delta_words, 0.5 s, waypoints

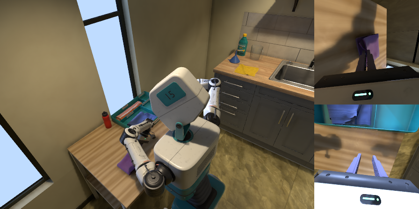R 37 990 1150, -4 100 -4, 66 6 75, 44. L -240 1097 815, -46 68 -57, -43 -73 -53, 5. Base. Camera 1132, -4 62 79, 100 7 0

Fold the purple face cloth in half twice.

R right 0 L right 3 down 1 away 4 tipaway 1 tipright 1 close 5 B500500500
